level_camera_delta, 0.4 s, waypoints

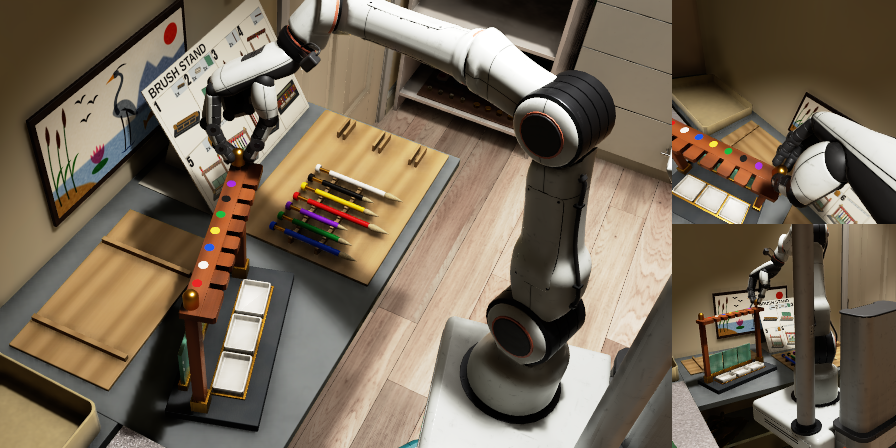R -101 926 1031, -3 96 -27, -99 1 14, 11, tips 21 49 175, 34 80 177, 9 82 178, -15 61 79, -31 59 72. Base. Camera 2159, 5 73 69, 100 -7 0

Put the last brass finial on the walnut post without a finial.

R499503494529500496489t500525491i497489496m499484492r500500500l501500500 B500500500
